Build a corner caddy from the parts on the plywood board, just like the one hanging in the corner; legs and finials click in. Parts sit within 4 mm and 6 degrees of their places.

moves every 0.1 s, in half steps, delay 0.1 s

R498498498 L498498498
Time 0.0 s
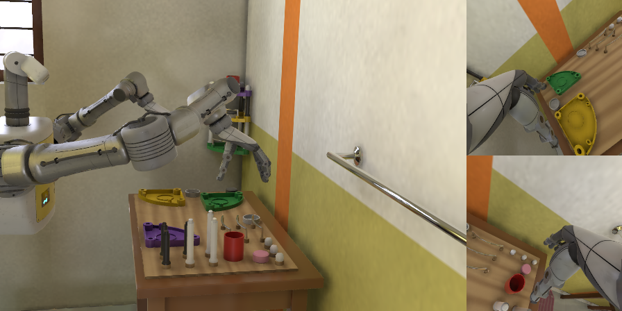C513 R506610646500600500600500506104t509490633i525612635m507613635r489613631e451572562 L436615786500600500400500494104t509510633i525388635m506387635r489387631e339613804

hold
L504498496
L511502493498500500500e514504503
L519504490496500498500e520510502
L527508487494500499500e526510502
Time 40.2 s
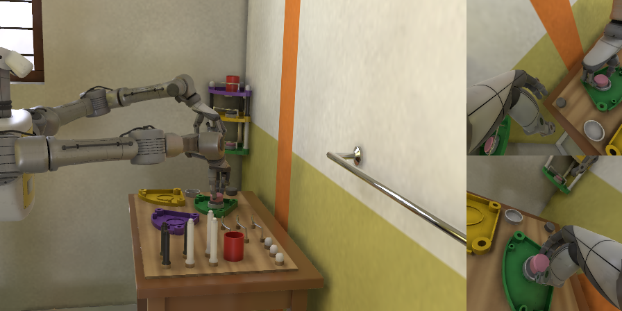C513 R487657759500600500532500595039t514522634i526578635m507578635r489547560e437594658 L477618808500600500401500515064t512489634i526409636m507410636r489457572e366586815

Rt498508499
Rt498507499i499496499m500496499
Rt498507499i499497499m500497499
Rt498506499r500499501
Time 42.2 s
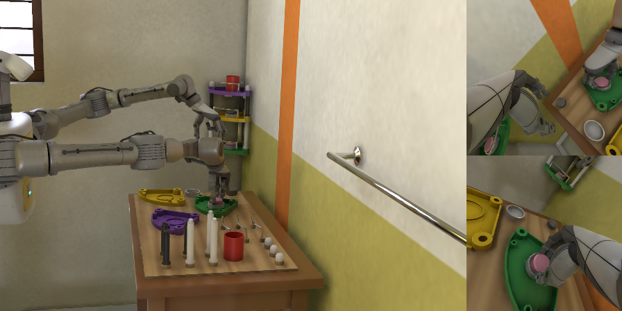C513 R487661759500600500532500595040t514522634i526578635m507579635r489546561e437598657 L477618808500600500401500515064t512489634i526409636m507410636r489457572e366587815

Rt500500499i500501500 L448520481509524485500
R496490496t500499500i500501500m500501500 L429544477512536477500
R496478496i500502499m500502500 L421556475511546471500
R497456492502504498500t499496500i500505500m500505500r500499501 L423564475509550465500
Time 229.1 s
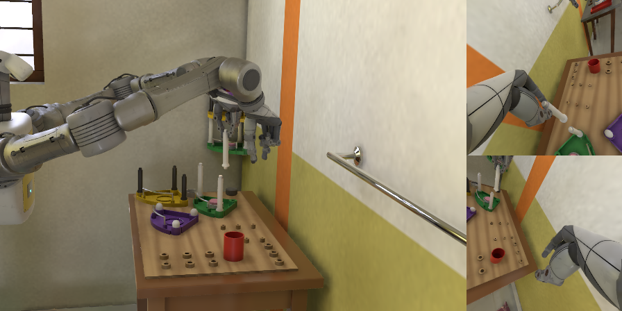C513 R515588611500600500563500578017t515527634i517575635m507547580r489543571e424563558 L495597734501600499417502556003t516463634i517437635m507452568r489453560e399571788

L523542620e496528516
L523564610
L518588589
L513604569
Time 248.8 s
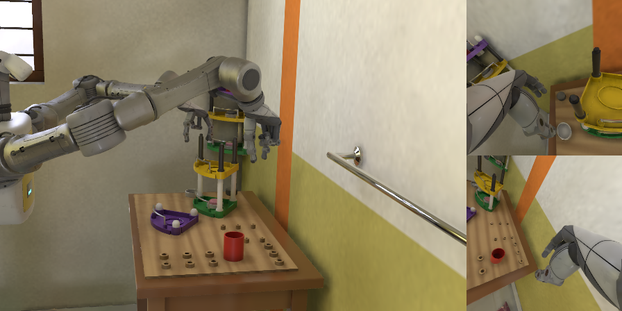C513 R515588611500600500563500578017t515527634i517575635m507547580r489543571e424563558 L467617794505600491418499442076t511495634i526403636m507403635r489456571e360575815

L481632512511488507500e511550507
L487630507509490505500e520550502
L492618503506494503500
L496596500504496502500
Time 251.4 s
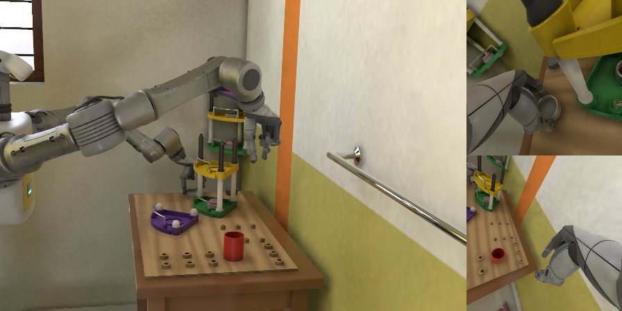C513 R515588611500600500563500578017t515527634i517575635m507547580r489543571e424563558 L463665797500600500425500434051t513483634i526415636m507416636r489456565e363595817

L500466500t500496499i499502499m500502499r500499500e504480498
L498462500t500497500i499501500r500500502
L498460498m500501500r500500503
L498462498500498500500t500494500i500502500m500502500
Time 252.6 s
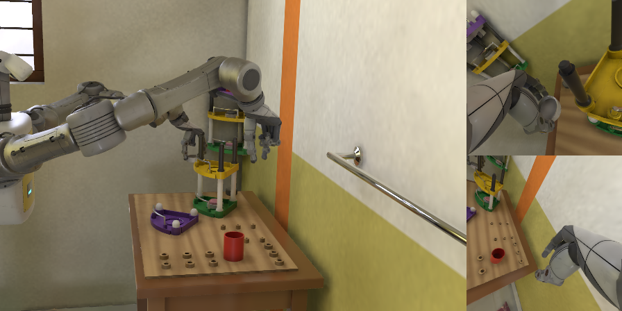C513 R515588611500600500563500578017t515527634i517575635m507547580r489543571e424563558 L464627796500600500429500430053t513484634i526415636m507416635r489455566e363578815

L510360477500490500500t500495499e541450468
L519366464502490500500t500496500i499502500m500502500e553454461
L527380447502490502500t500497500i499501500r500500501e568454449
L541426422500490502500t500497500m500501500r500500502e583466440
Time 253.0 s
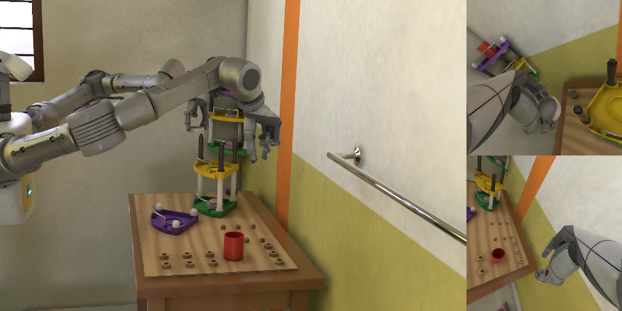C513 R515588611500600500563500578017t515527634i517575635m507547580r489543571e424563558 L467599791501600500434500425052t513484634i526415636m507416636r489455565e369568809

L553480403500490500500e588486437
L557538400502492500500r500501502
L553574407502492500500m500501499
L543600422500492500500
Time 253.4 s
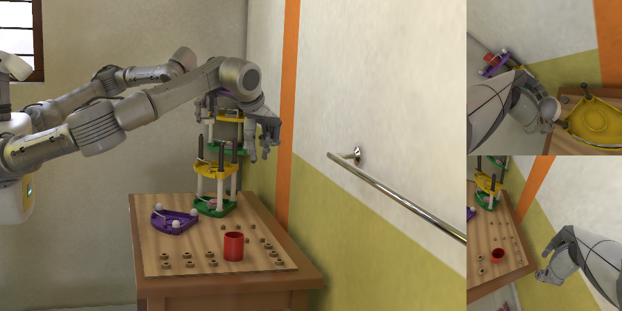C513 R515588611500600500563500578017t515527634i517575635m507547580r489543571e424563558 L477592773500600500439500421053t513484634i525415636m507416636r489456567e386564797

L532612437500492498500
L520610460500494498500t500495500i500502500m500503500e538552480
L510600477t500493500i500503500r500499499e525546490
L503572492t500493499r500499498e514536497
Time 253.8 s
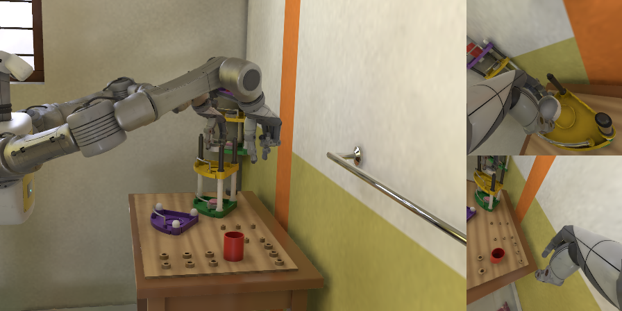C513 R515588611500600500563500578017t515527634i517575635m507547580r489543571e424563558 L485615759500600501443500418053t513484634i526415636m507416635r489456568e397574791

L500548498t500495499r500499497
L498522500t500496499i500502499r500500498
L496506500t500497500m500502499r500501500
Lt500497500r500500502
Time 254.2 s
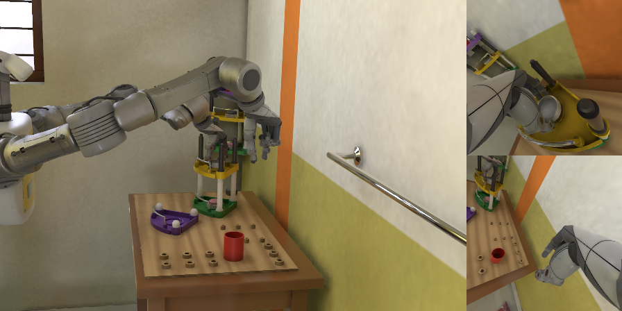C513 R515588611500600500563500578017t515527634i517575635m507547580r489543571e424563558 L486626758500600500444500417052t513484634i526415636m507416636r489455565e399579791

L498498502500498500500t500497500r500500502
Lt500493499i500502500r500500501
Lt501492499i500503500m500503499r500500498
Lt500492499
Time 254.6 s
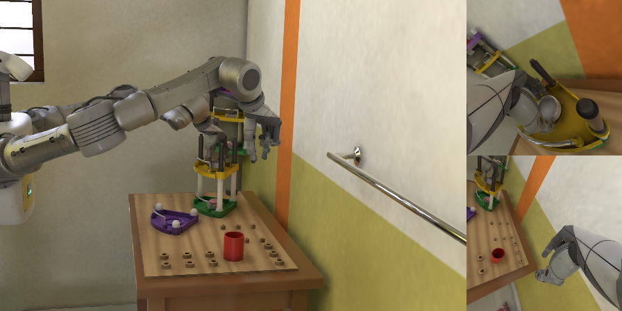C513 R515588611500600500563500578017t515527634i517575635m507547580r489543571e424563558 L486626758500600500444500417053t513484634i526415635m507416635r489456567e399579791

Lt500493500i499504500r500499497
L496498500t500494500
L496502502t500495500i499503500m500503500
L496508502
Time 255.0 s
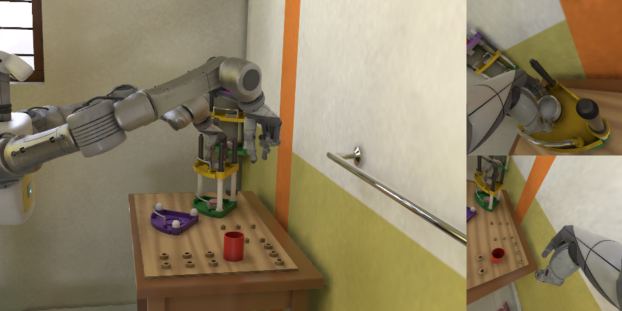C513 R515588611500600500563500578017t515527634i517575635m507547580r489543571e424563558 L486626758500600501444500417052t513484634i526415635m507416635r489455564e399579791

L498512502t500496500i500502500m500502500r500500501
L498512502
L498508502r500501502
L496504500r500501502
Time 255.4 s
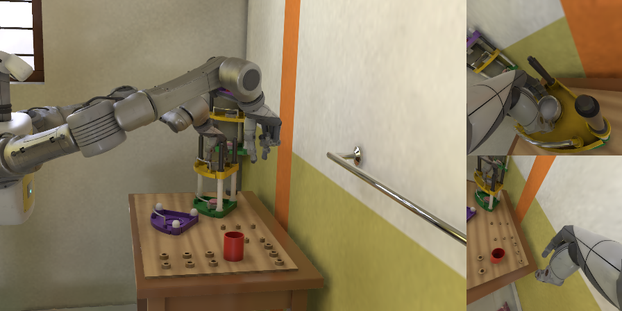C513 R515588611500600500563500578017t515527634i517575635m507547580r489543571e424563558 L486629758500600500444500417053t513484634i526415636m507416635r489455564e399580791

hold
L498500500r500500501
Lt500497500r500500501
Li500501500
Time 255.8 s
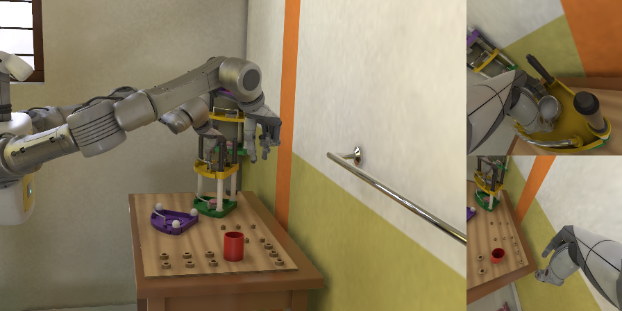C513 R515588611500600500563500578017t515527634i517575635m507547580r489543571e424563558 L486630758500600501444500417053t513484634i526415636m507416635r489456566e399581791

hold
Lt501495499i500502500
Lt500496500m500501500
Lt500499500i500501500
Lt500501500i500499500m500499500
Lt500501500
Lt500501500i500499500m500499500
Lt500501500i500498500m500499500
Lt499503500i500496500m500497500
Lt499504500i500495500m500495500r500500501
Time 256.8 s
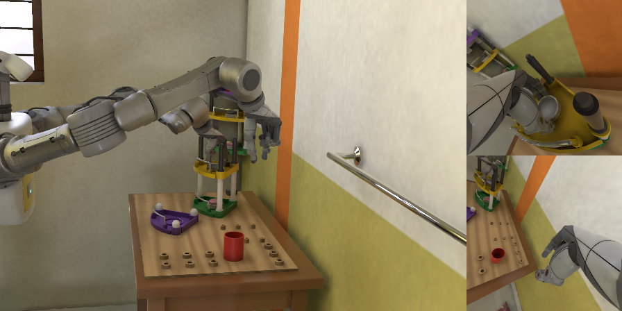C513 R515588611500600500563500578017t515527634i517575635m507547580r489543571e424563558 L486630758500600500444500417056t513486634i526413636m507414635r489456567e399581791

Lt500503500r500501502
Lr500501503
Li499500500
Lr500500502
L498496500
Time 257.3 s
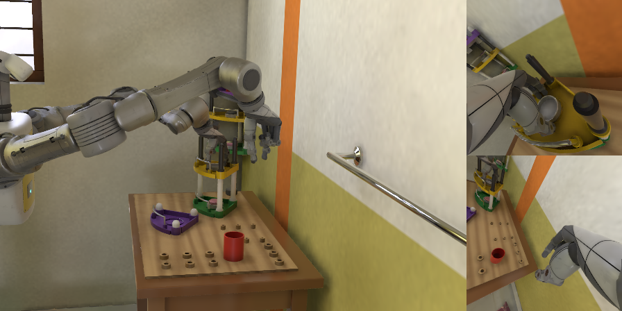C513 R515588611500600500563500578017t515527634i517575635m507547580r489543571e424563558 L486630758500600501444500417064t512489634i526409636m507410635r489457570e399581791

L498482500
L499470508498504500500
L510466537498518500500
L521470572500532500500
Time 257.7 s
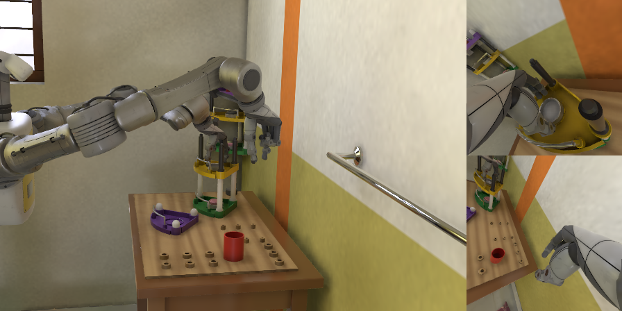C513 R515588611500600500563500578017t515527634i517575635m507547580r489543571e424563558 L486626759500600500442500418064t512489634i525409636m507410635r489457571e399580791

L530480602500550500500e452500545
L533492615500564498500e446506549
L533500615500570498500e452512543
L532510607500570498500
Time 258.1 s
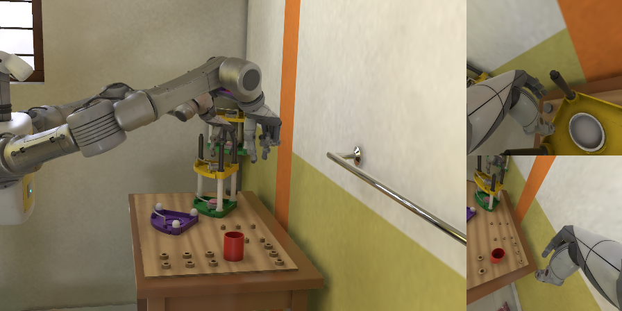C513 R515588611500600500563500578017t515527634i517575635m507547580r489543571e424563558 L493623779499600500416499446064t512489634i525409636m507409635r489457571e390579799

L529530596498570496500
L526554586498572496500
L521582570500570496500
L515602553500568496500
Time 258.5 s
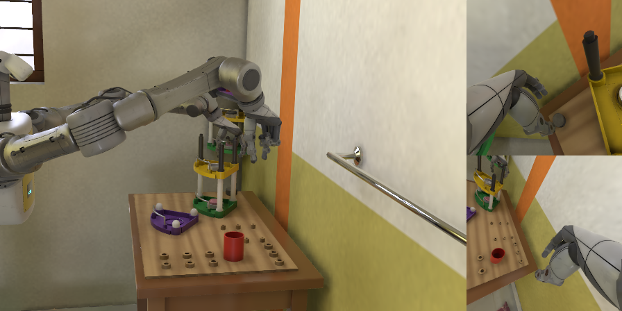C513 R515588611500600500563500578017t515527634i517575635m507547580r489543571e424563558 L499631798499600500400499494064t512489634i525409636m507409635r489457571e385584804

L509610533500558496500
L504602516500544498500
L498576504500524498500
L496546500
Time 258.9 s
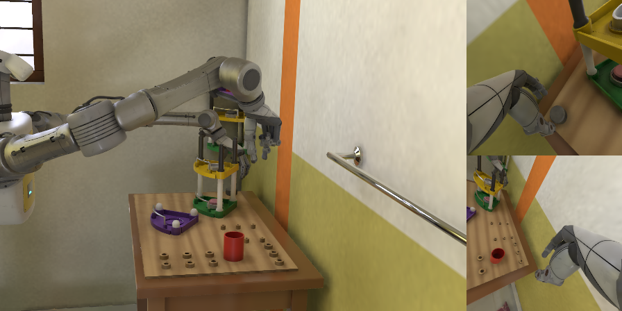C513 R515588612500600500563500578017t515527634i517575635m507547580r489543571e424563558 L501652804500600500405500531064t512489634i525409636m507409635r489457571e390597801

L496520500502502500500
hold
hold
hold
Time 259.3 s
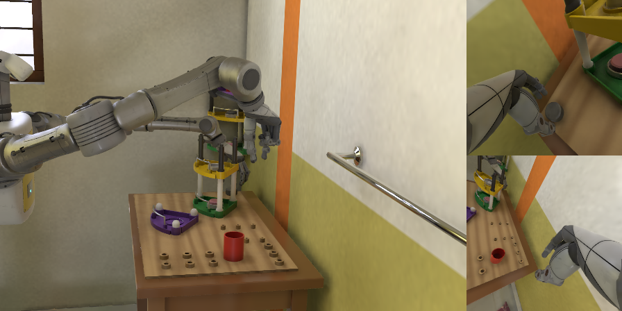C513 R515588611500600500563500578017t515527634i517575635m507547580r489543571e424563558 L501657804500600500406500533064t512489634i525409636m507409635r489457571e391601801

hold
L498514498t500499500i500501500m500502500e509506491
L498530498t501496500i500504500m500505500e511514489
L498536498t501492500i500508500m500509500e509518489
L498526498t502490500i500510500m500510500
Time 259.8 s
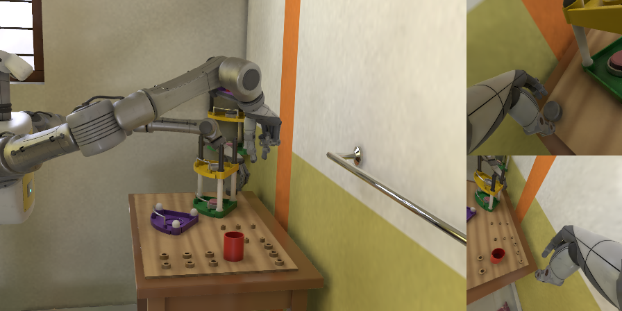C513 R515588611500600500563500578017t515527634i517575635m507547580r489543571e424563558 L501660804500600500406500533061t512488634i525411636m507412635r489457571e392602800

L498516498500498498500t501491500i500505500m500505500
L498504498t501497500i500505500m500504500
Lt500496499i500504499m500503499
Lt501484496i499510498m500509497r500499498
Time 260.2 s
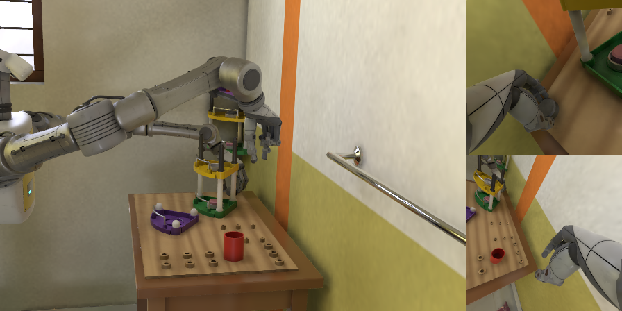C513 R515588611500600500563500578017t515527634i517575635m507547580r489543571e424563558 L501664804500600500405500532043t514479634i525420636m507420636r489457571e391604800

Lt502472493i499513497m499513496r500500497
Lt502475494r500500497
L496496500t501478495r500500497
L496492500t501482496i499511498m500510498r500500497
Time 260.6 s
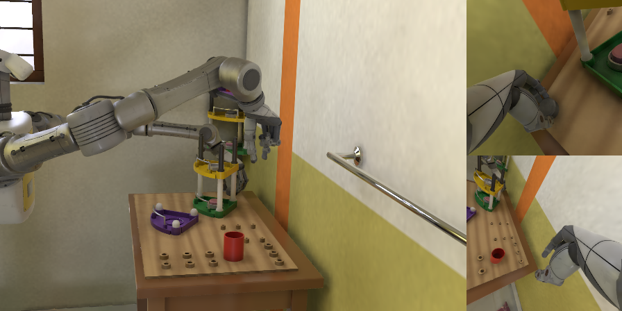C513 R515588611500600500563500578017t515527634i517575635m507547580r489543571e424563558 L501664804500600500405500532038t514476634i526422635m506423635r489456568e391604800

L496488498t500486497i499509498m500508498r500500497
L498482498t500489498i499507499m501506499r500499497
L498472498500504500500t500492499i499505500m501504499r500499497
L498464498500506500500t500493499i499504500m500503499r500499497
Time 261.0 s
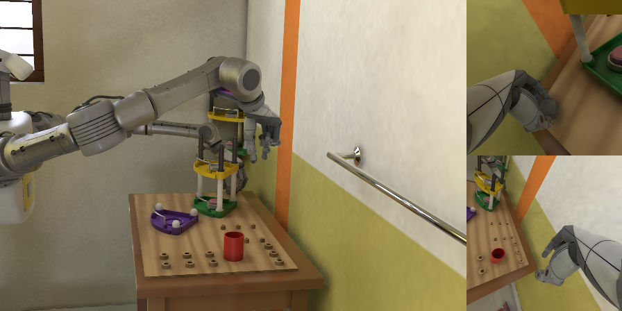C513 R515588611500600500563500578017t515527634i517575635m507547580r489543571e424563558 L501663804500600500405500532039t514478634i526422635m506423635r489456564e391603801

L498458496500508500500t500495499i499503499m500503499r500499498
L496448496500512500500t500496499m500502499r500499500
L493420493500522500500t500497500i500502500m500501500r500500502
L493388487500532500500t500494499m500502500
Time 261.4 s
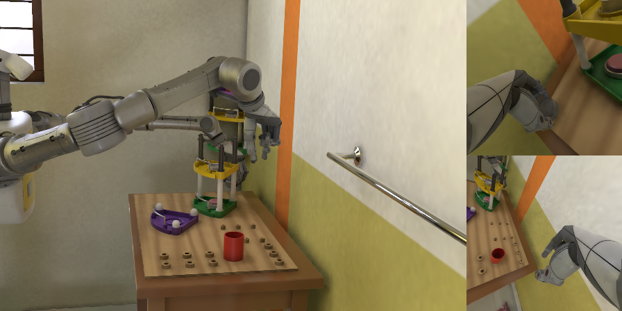C513 R515588611500600500563500578017t515527634i517575635m507547580r489543571e424563558 L501654804500600500407500538040t514479634i525422635m507423635r489455562e392600800

L490368475500544500500t500489498i500505499m500504499
L486364463500552502500t500489499r500499499
L481370448500556502500t500493499r500499498
L476374434500560502500t500494499i499504499e569416399
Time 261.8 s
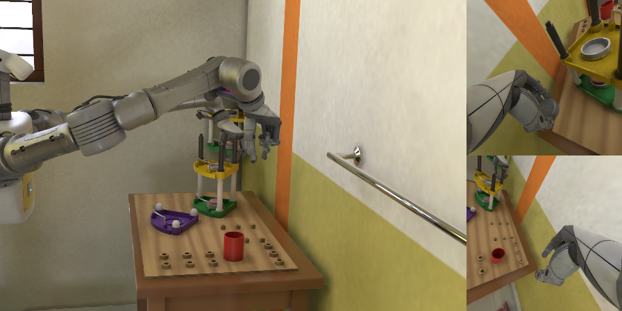C513 R515588611500600500563500578017t515527634i517575635m507547580r489543571e424563558 L500630800501600500422501563039t514478634i526422635m507423635r489455563e398589794

L468386419500562502500t500495499m500503499e559420398
L462398401500562502500t500495499i499502500m500502500r500501501e540434416
L455422386500560502500t500492499i499503500e515464466
L452448380500558502500t500490498m500503499r499500500
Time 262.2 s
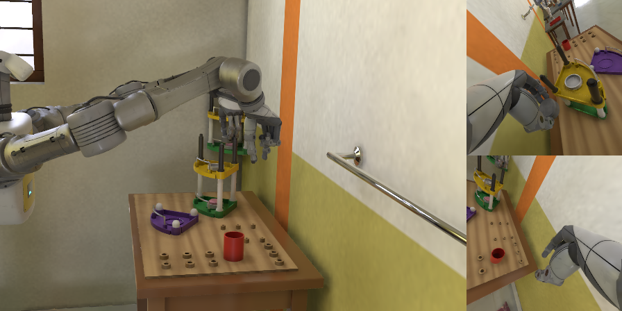C513 R515588611500600500563500578017t515527634i517575635m507547580r489543571e424563558 L495607784501600500455500589040t514479634i526422635m507423635r489454562e407574779

L453504390500554502500t500491499i499505499r500499499
L463554405498548502500t500494499i499504499
L476588438498538502500t500495499
L487594469498528502500t500494499e514552497
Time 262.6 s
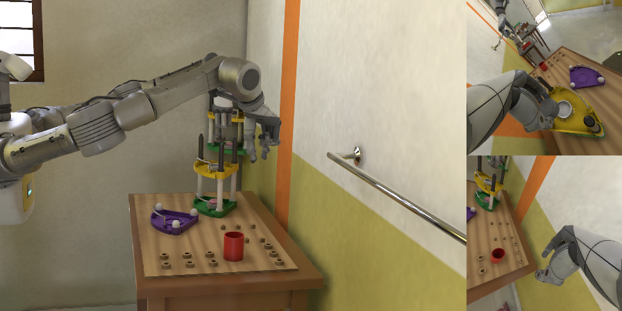C513 R515588611500600500563500578017t515527634i517575635m507547580r489543571e424563558 L487605762501600501492499600040t514478634i525422635m507423635r489454562e405578783

L493576489498516502500t500492499e513538493
L494548497498508502500t500489498i500505499m500504499e511526491
L494520499498504500500t500488498m500505499r500500499e505514493
Lt500489498
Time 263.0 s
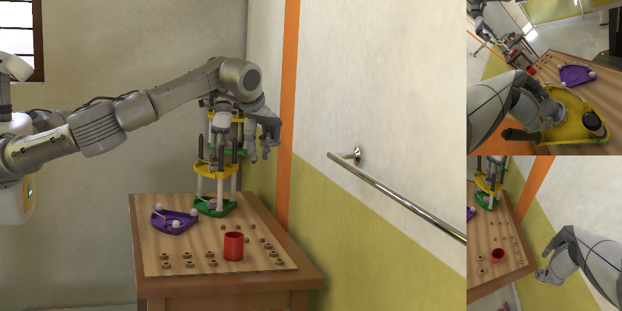C513 R515588611500600500563500578017t515527634i517575635m507547580r489543571e424563558 L486621758500600500506500600040t514478634i525422635m507423635r489454562e406586784

L498500500t500490499
L498500500t500491499m500504499
Lt500492499
Lt500493499i499504500m500503499
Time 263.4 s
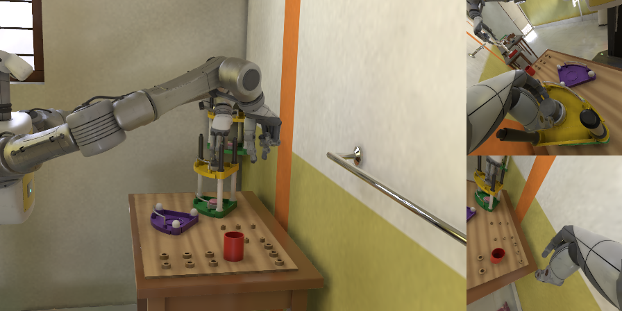C513 R515588611500600500563500578017t515527634i517575635m507547580r489543571e424563558 L486622758500600500507500600039t514478634i526422635m507423635r489454561e406586784

Lt500494499i499503500
Lt500495499m500502499r500500501
Lt500497499i500503499r500501502
L498498498t500497500m500501500r500501503
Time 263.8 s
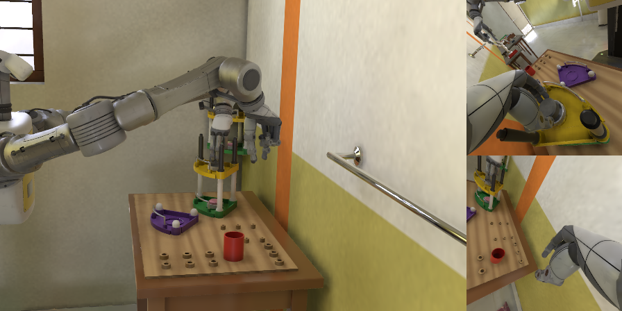C513 R515588611500600500563500578017t515527634i517575635m507547580r489543571e424563558 L486622758500600500507500600040t514479634i525422636m507423635r489454561e406586784

L500500498t500493499m500502499r500501503
L500508498t500489498i499504499m500504499r500500501
L498516498t500487498i499506499m500505499r500499498
L496518498t500488498
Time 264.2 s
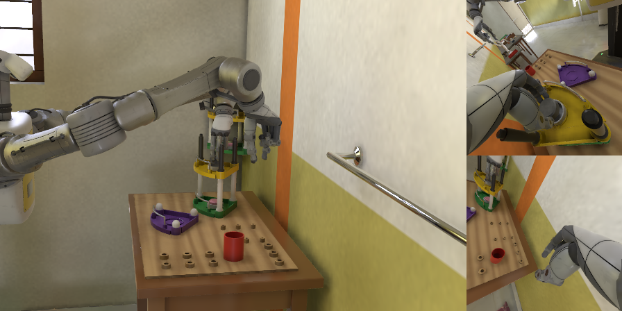C513 R515588611500600500563500578017t515527634i517575635m507547580r489543571e424563558 L487623758500600500507500600040t514478634i526422635m507423635r489455564e407587783

L496514500t500489498r500499497
L496510500t500490498
L496506500t500492499i499506499
Lt500492499i499505499m500504499
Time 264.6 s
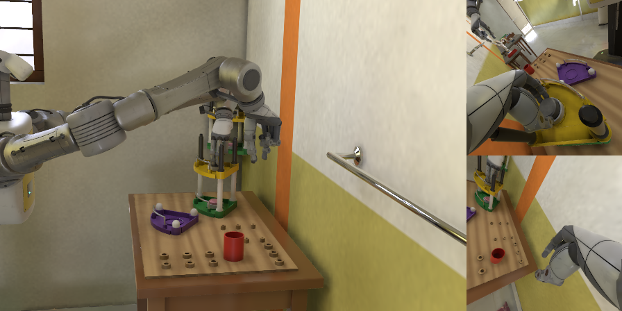C513 R515588611500600500563500578017t515527634i517575635m507547580r489543571e424563558 L487626757500600500507500600039t514478634i526422635m507423635r489454561e406589784

L498500500t500493499
Lt500493499i499504499m500503499
Lt500493499i499504500r500500501
Lt500493499
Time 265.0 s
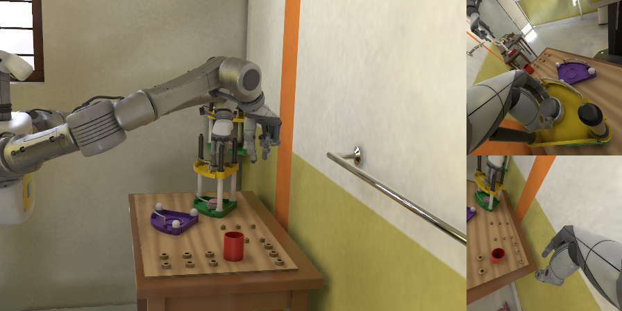C513 R515588611500600500563500578017t515527634i517575635m507547580r489543571e424563558 L487627757500600500507500600040t514479634i525422635m507423635r489453560e406589784

Lt500492499
Lt500495499i500503499m500502499
Lt500498500i500501500m500501500
Lt500501500i500499500m500499500
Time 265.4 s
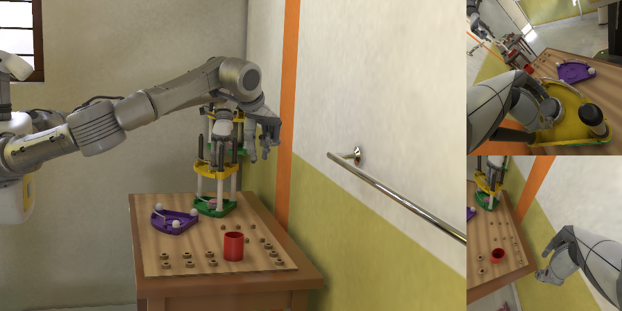C513 R515588611500600500563500578017t515527634i517575635m507547580r489543571e424563558 L487627757500600500507500600040t514479634i525422636m507423635r489453561e406589784

hold
Lt500501500i500499500m500499500
Li500499500m500499500
Lt500503500i500497500m500497500
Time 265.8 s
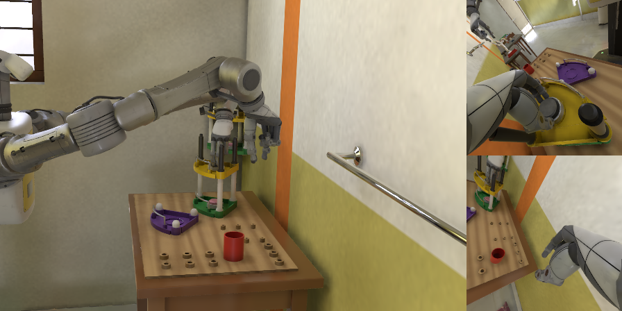C513 R515588611500600500563500578017t515527634i517575635m507547580r489543571e424563558 L487627757500600500507500600043t514480634i525421636m507422635r489453561e406589784

Lt499503500i500495500m500494500r500501503
Lr500502505
Lr500501506
Lr500501505
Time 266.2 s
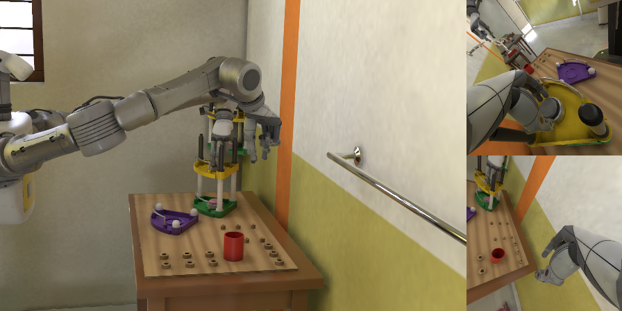C513 R515588611500600500563500578017t515527634i517575635m507547580r489543571e424563558 L487627758500600500507500600050t513483634i525416636m507417635r489455564e406589784

Lr500501504
L496496500r500501503
L496484500
L496468498
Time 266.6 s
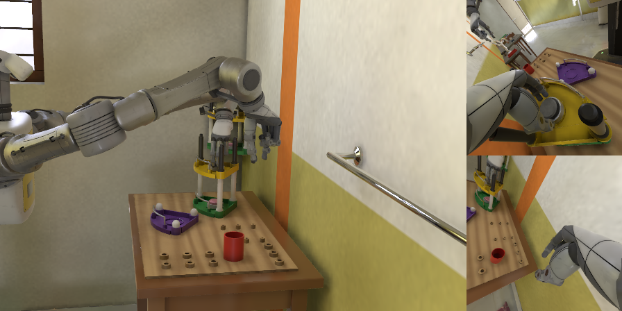C513 R515588611500600500563500578017t515527634i517575635m507547580r489543571e424563558 L487627758500600500507500600051t513483634i525416636m507416635r489456570e406589784

L493442495500498500500
L491420489500496500500t500499500
L481406466500492500500e493452495
L468408439500490500500
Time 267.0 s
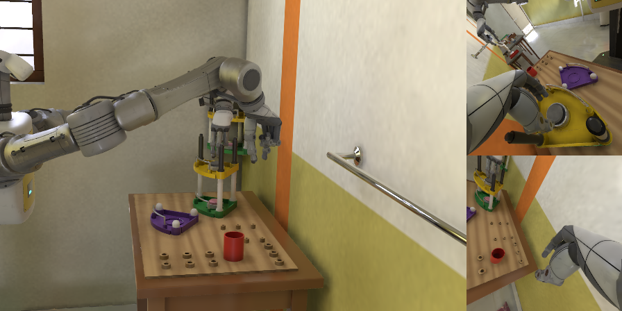C513 R515588611500600500563500578017t515527634i517575635m507547580r489543571e424563558 L486616756500600500506500600051t513483634i525416636m507416635r489456571e407584783

L455436412500490500500
L450474392500490500500
L445510385498488500500
L447530385498486500500e488514519
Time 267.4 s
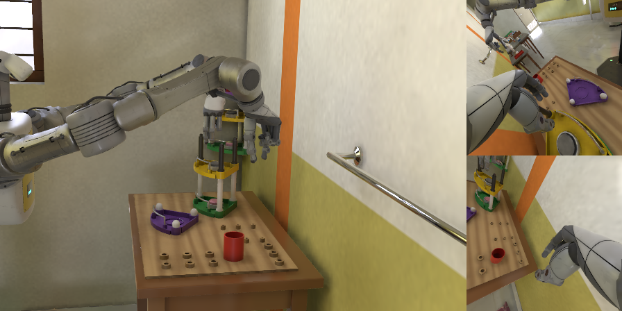C513 R515588611500600500563500578017t515527634i517575635m507547580r489543571e424563558 L479603739500600501498499600051t513483634i525416636m507416635r489456571e402578787

L447546387498486500500e489516515
L447556390496486500500e497518508
L448568396496486500500e502526504
L453578404498486500500
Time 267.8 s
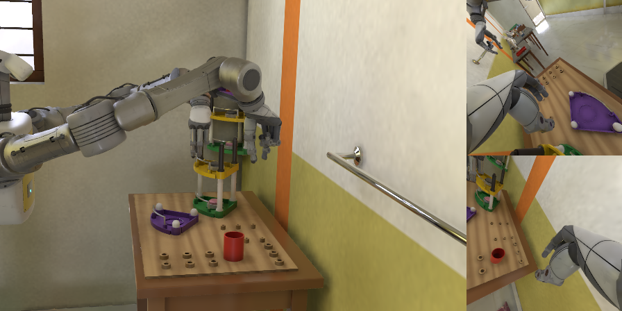C513 R515588611500600500563500578017t515527634i517575635m507547580r489543571e424563558 L468611716500600501488499599051t513483634i525416636m507416635r489456571e400580790

L457590412498486500500
L462600421496488498500
L470612437496490498500
L475618452498490500500
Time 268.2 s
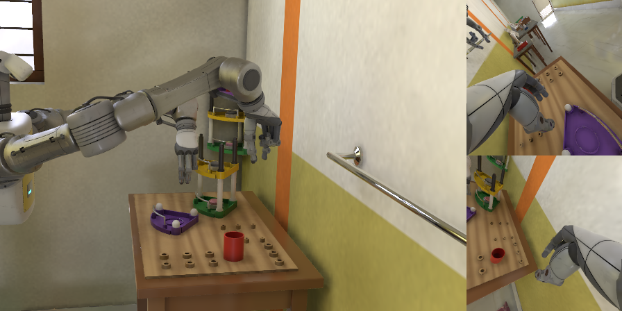C513 R515588611500600500563500578017t515527634i517575635m507547580r489543571e424563558 L460629697500600501479499598051t513483634i525416636m507416635r489456571e402587789

L483610471498492500500e509560493
L489596487e504552496
L494570497498498498500
L496544500
